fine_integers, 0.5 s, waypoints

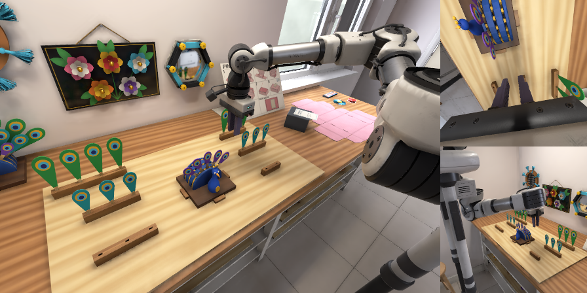R 655 -41 175, 0 -6 -100, 100 -1 0, 20. Base. Camera 235 367 527, 61 -52 -59, -60 -80 8
65459,-4099,17505,21990,21874,-603,2012,0,0,0

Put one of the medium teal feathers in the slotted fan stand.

67874,-12801,13123,21797,21695,-891,2012,-21,-10,0
